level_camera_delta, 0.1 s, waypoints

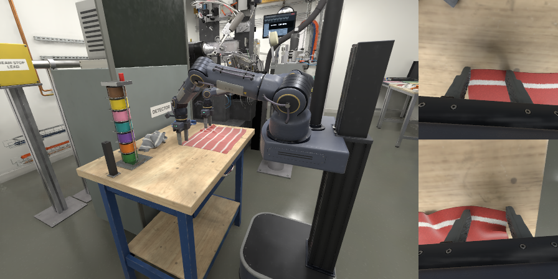R -22 413 1311, 0 100 0, 44 0 90, 55. L -163 413 1029, 0 100 1, 44 -1 90, 55. Base. Camera 1247, -1 37 93, 100 3 0

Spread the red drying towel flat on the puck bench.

R501502502500500499501 L499502498500500500501 B500500500
